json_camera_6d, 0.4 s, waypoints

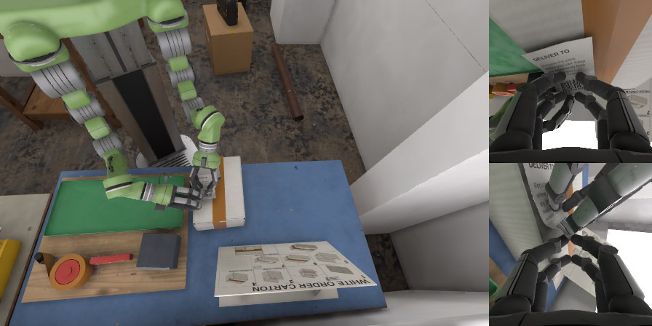R -166 138 800, 89 26 38, 46 -41 -79, 1, tips 19 -9 147, 18 8 147, -18 8 146, -18 -6 147. L -149 92 829, -15 92 37, 98 17 -4, 14, tips 18 15 146, 18 -15 146, -18 -15 146, -18 15 146. Base. Camera 1713, 5 -47 -88
{"right": {"position": [-0.166, 0.138, 0.800], "rotation": [0.052, -0.876, 0.479, 0.456, -0.406, -0.792], "gripper": 0.001, "thumb": [0.019, -0.009, 0.147], "index": [0.018, 0.008, 0.147], "middle": [-0.018, 0.008, 0.146], "ring": [-0.018, -0.006, 0.147]}, "left": {"position": [-0.149, 0.092, 0.829], "rotation": [0.097, -0.354, 0.930, 0.984, 0.173, -0.037], "gripper": 0.014, "thumb": [0.018, 0.015, 0.146], "index": [0.018, -0.015, 0.146], "middle": [-0.018, -0.015, 0.146], "ring": [-0.018, 0.015, 0.146]}, "base": [0.000, 0.000, 0.000]}

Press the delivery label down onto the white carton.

{"right": {"position": [-0.166, 0.135, 0.795], "rotation": [0.052, -0.876, 0.479, 0.455, -0.406, -0.793], "gripper": 0.032, "thumb": [0.018, -0.026, 0.146], "index": [0.018, 0.023, 0.147], "middle": [-0.018, 0.023, 0.147], "ring": [-0.018, -0.022, 0.147]}, "left": {"position": [-0.150, 0.096, 0.838], "rotation": [0.097, -0.356, 0.929, 0.984, 0.173, -0.036], "gripper": 0.016, "thumb": [0.018, 0.015, 0.147], "index": [0.018, -0.016, 0.147], "middle": [-0.018, -0.015, 0.147], "ring": [-0.018, 0.015, 0.147]}, "base": [0.000, 0.000, 0.000]}
